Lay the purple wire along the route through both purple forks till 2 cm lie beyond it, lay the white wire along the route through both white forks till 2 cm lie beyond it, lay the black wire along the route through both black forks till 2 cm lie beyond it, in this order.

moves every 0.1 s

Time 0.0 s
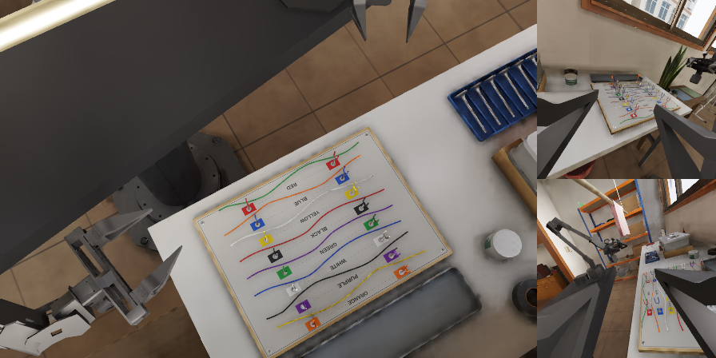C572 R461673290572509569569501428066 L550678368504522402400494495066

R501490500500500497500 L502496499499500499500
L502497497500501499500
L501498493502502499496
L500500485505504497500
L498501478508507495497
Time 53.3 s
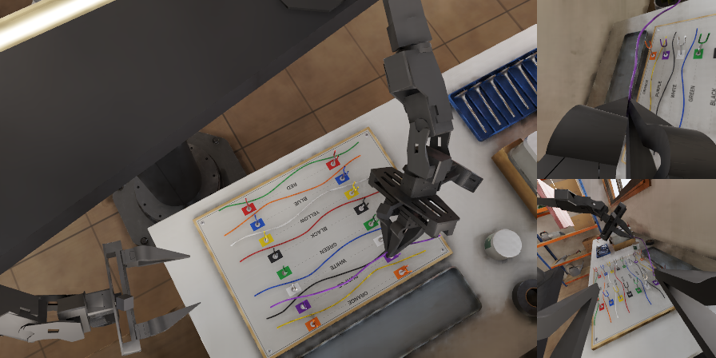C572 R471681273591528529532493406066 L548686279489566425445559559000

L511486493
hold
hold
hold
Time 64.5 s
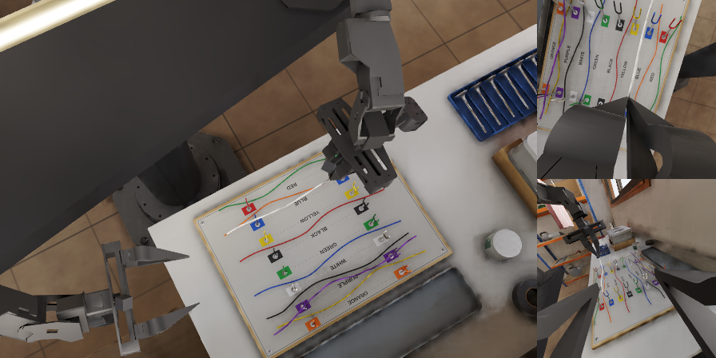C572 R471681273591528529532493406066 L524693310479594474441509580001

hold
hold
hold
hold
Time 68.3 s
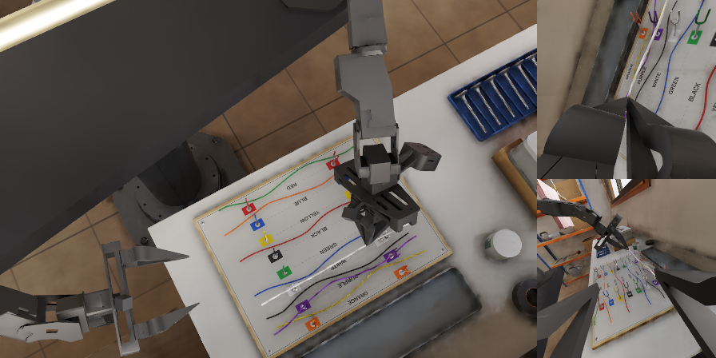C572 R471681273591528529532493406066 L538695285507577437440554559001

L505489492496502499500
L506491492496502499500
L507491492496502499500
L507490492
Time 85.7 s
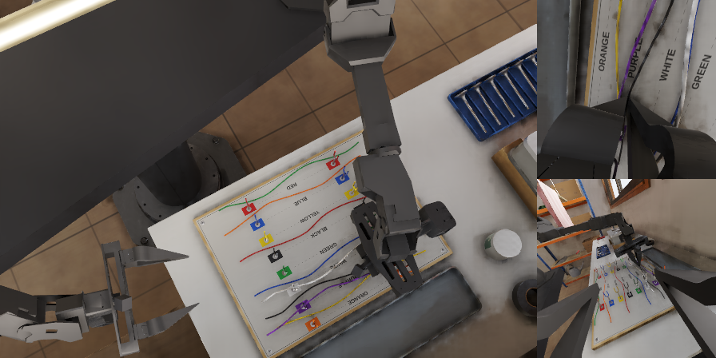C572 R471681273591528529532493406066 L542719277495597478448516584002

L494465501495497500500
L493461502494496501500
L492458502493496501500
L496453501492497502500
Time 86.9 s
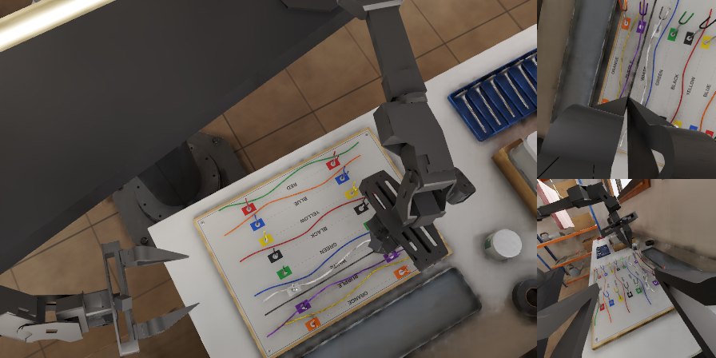C572 R471681273591528529532493406066 L540694281484593467442518579002

L503461495492500500500
hold
hold
hold
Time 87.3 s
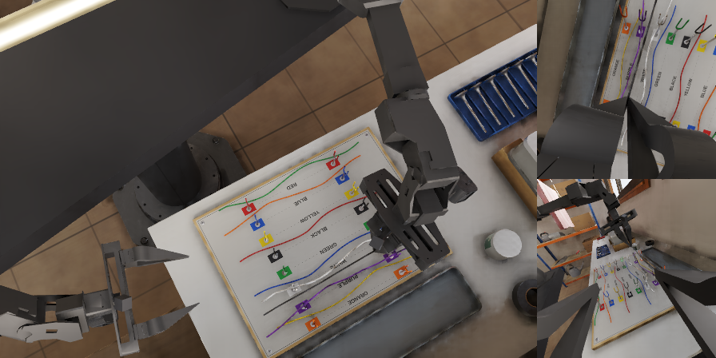C572 R471681273591528529532493406066 L540693281483592466442519579002

L504469496
hold
hold
hold
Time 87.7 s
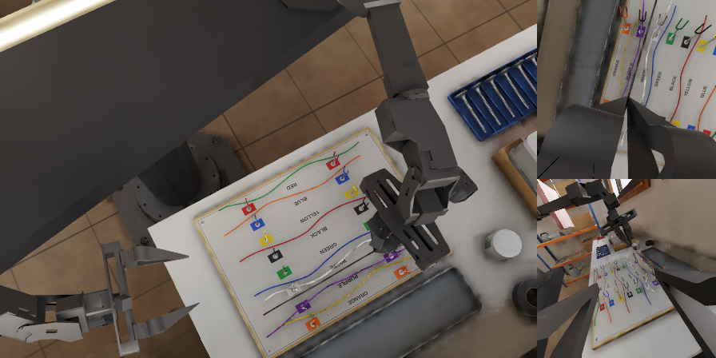C572 R471681273591528529532493406066 L540692281483592466442519579002

hold
hold
hold
hold
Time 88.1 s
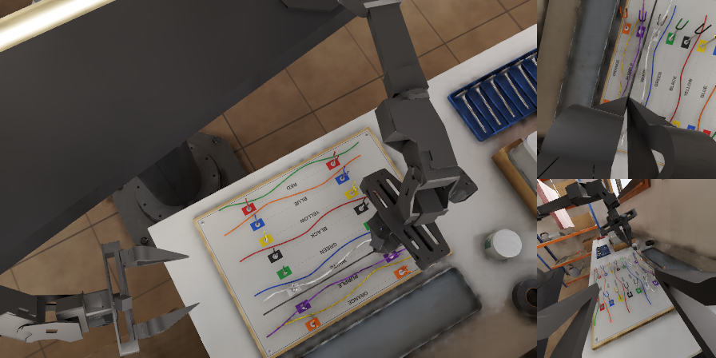C572 R471681273591528529532493406066 L540692281483592466442519579002

hold
hold
hold
L499474501492500497500
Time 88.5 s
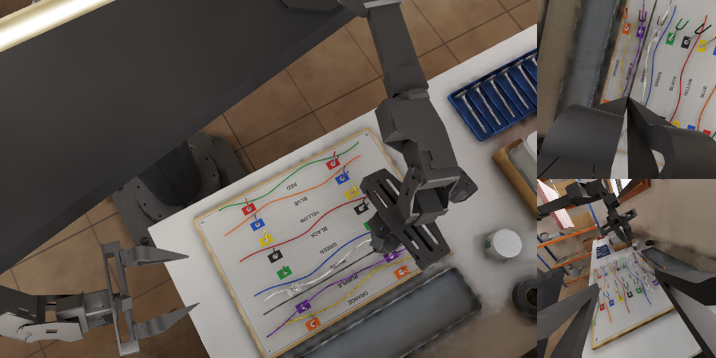C572 R471681273591528529532493406066 L540692281483592466442519579002

L495478506490499496500
L490481517487497494500
L484483527484494492500
L481482534481493491500
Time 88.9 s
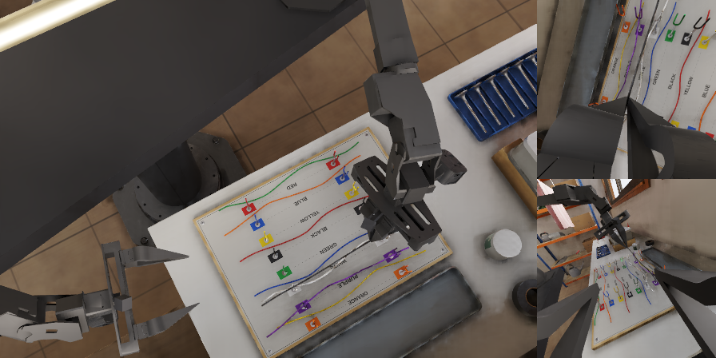C572 R471681273591528529532493406066 L539693287491589456439530574002

L480482537480494491500
L483484535481495492500
L487487531484496493500
L490488522
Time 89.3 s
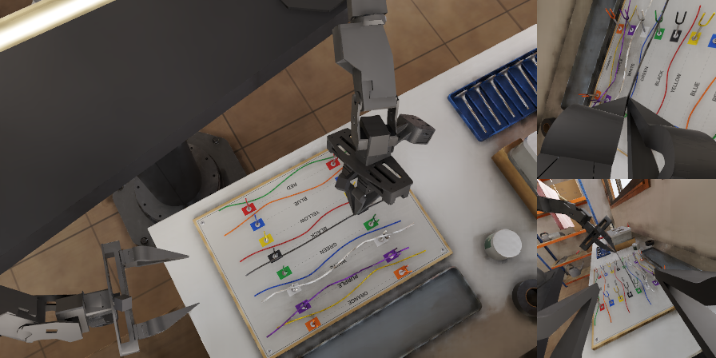C572 R471681273591528529532493406066 L534693298501582443438545564002

L493489513
hold
L497486501
L498484499
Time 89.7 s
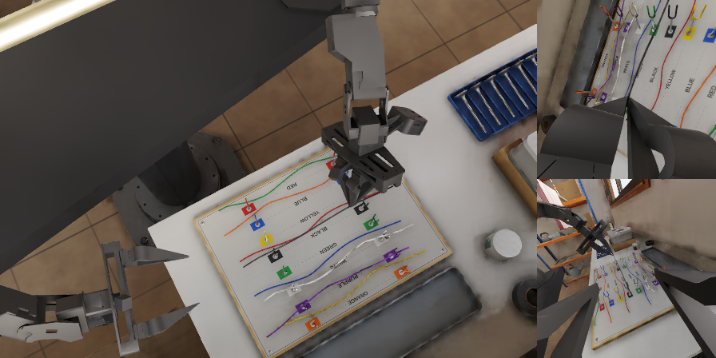C572 R471681273591528529532493406066 L533695301502581442438547563002

hold
hold
hold
hold
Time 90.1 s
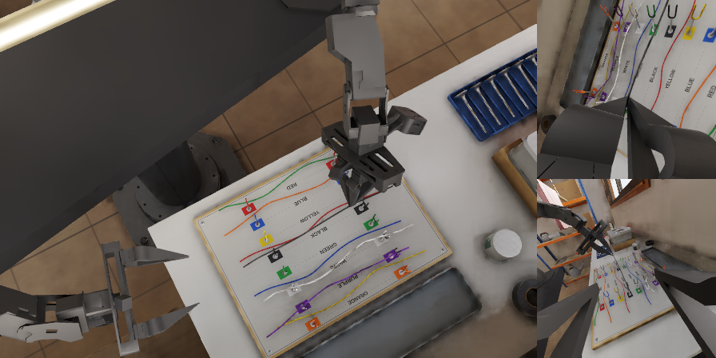C572 R471681273591528529532493406066 L533695301502581441438547563002

hold
hold
hold
hold
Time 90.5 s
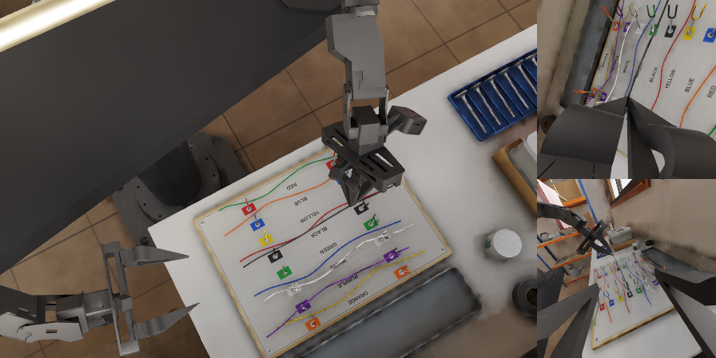C572 R471681273591528529532493406066 L533695301502581441438547563002

L500490498497500499500
L502497498498501499500
L503502498
L504507499
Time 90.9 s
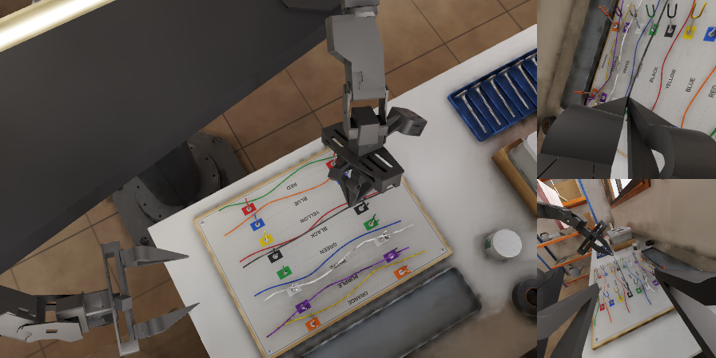C572 R471681273591528529532493406066 L533696301502581441440548564002

L504511499
L504512500
L503513499
L501512498499500499500
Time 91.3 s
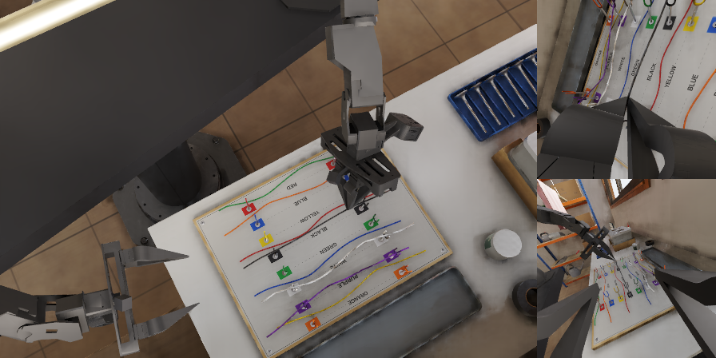C572 R471681273591528529532493406066 L533701301502581441439548564002

L499510496500502497500
L497506493501503494500
L496504493502504493500
L494499491501505493500
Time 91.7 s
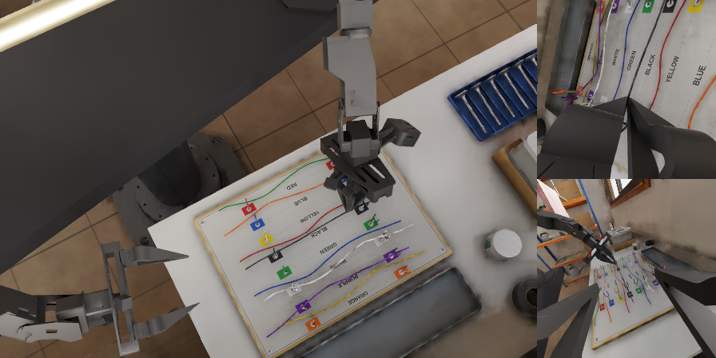C572 R471681273591528529532493406066 L533706301505583445443548567002

L495495491
hold
hold
L499489493497501499500
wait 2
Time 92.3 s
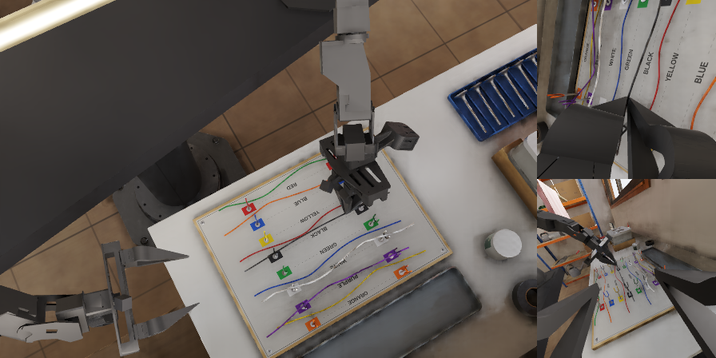C572 R471681273591528529532493406066 L532707301506584446447549569002

L498489493497500500508
hold
hold
hold
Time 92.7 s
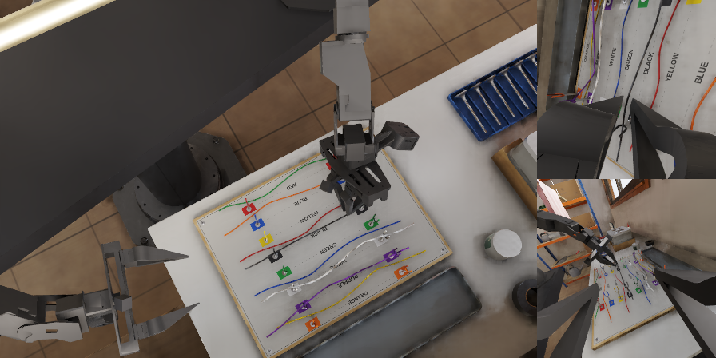C572 R471681273591528529532493406066 L532707301506584446447549569010

hold
hold
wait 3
R505496497498500500500 L499483497497501499500
R509503493497499502492 L499477501
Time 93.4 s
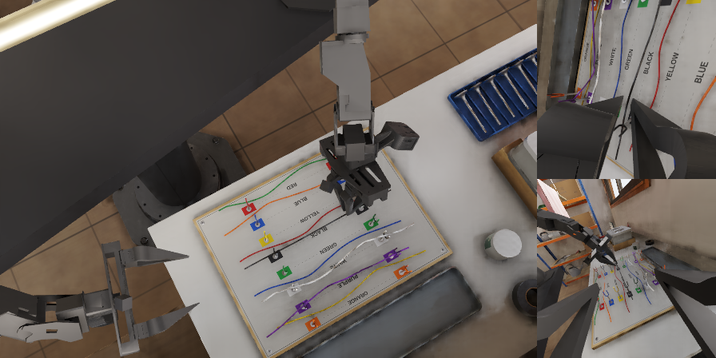C572 R471681273591529529532493406066 L532707301506584446447549569010

R517509488493498505500 L502469503496501499500
R523510482488497507491 L506463503495501499503
R527510476484497508500 L513465497
R530510473481496508494 L522471490
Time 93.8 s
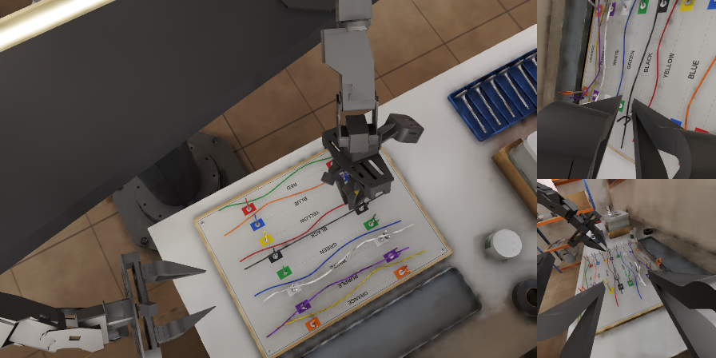C572 R477688269586542528537486408046 L533703303506584446448549570013

R532511475480495508500 L532474483495499500500
R533511479480493508493 L537474477493499501503
R533511481480492509500 L539481475494499501500
R532511483481492509495 L539486474494499501500
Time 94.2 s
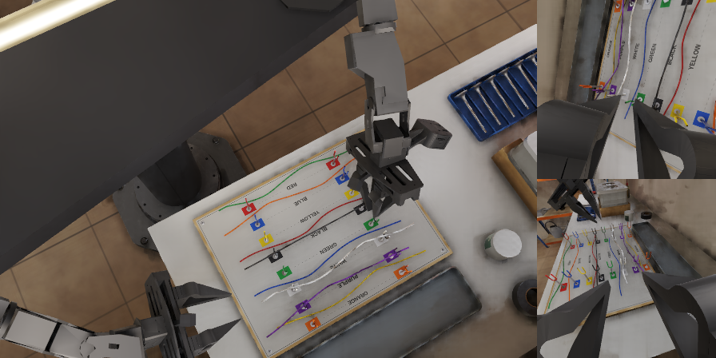C572 R485695262578557524545475414034 L544699297505582443448551569016

R532511485481492508500 L536490474
R531511487482493507496 L532494474495500500503
R530509490483494506500 L528496476495500500500
R529508493484495506497 L525497477494500500500
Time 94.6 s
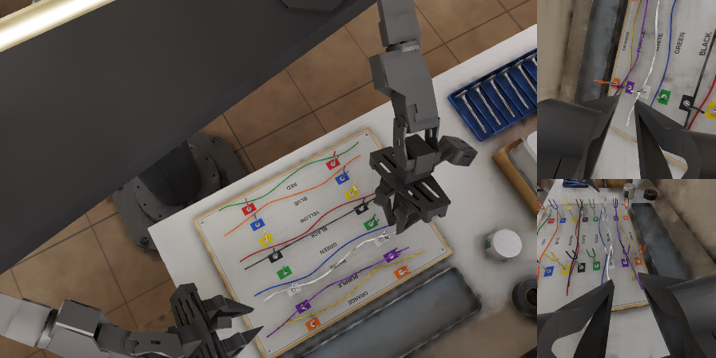C572 R493702258570569518554466423027 L553701291504581441448552568019

R528507496485495505500 L521496480
R526506498486495504500 L517494483495500500500
R522502499489496503500 L512490487
R518498499492497501500 L508488490
